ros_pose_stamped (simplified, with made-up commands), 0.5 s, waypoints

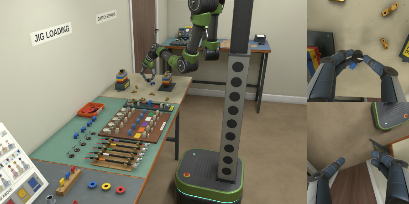R 170 -568 178, 0 0 -100, 25 97 0, 62, tips 0 -40 145, 12 39 146, -12 39 147. L 500 -74 69, 0 0 -100, 100 4 0, 19, tips 0 19 145, 12 -17 147, -12 -16 147. Base. Camera -155 1704 743, 30 -86 -41, -95 -32 -2
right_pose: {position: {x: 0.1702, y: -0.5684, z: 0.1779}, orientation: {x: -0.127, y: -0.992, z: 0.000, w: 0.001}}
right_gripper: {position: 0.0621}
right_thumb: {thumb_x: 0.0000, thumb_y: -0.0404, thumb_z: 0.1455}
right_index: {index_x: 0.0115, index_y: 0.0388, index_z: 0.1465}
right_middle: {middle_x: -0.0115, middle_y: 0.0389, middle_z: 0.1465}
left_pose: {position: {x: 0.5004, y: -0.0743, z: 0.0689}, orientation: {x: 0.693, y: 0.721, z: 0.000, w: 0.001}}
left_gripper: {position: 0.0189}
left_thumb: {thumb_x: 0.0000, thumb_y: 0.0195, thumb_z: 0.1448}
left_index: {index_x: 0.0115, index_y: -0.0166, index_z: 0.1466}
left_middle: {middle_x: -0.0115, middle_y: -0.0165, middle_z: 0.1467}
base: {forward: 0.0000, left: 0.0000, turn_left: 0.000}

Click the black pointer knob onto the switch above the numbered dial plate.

right_pose: {position: {x: 0.1699, y: -0.5684, z: 0.1779}, orientation: {x: -0.127, y: -0.992, z: 0.000, w: 0.001}}
right_gripper: {position: 0.0628}
right_thumb: {thumb_x: 0.0000, thumb_y: -0.0408, thumb_z: 0.1455}
right_index: {index_x: 0.0115, index_y: 0.0387, index_z: 0.1465}
right_middle: {middle_x: -0.0115, middle_y: 0.0397, middle_z: 0.1465}
left_pose: {position: {x: 0.4205, y: -0.1032, z: 0.1622}, orientation: {x: 0.693, y: 0.721, z: -0.001, w: 0.000}}
left_gripper: {position: 0.0044}
left_thumb: {thumb_x: 0.0000, thumb_y: 0.0077, thumb_z: 0.1409}
left_index: {index_x: 0.0115, index_y: -0.0075, index_z: 0.1434}
left_middle: {middle_x: -0.0115, middle_y: -0.0073, middle_z: 0.1435}
base: {forward: 0.0001, left: 0.0001, turn_left: 0.000}
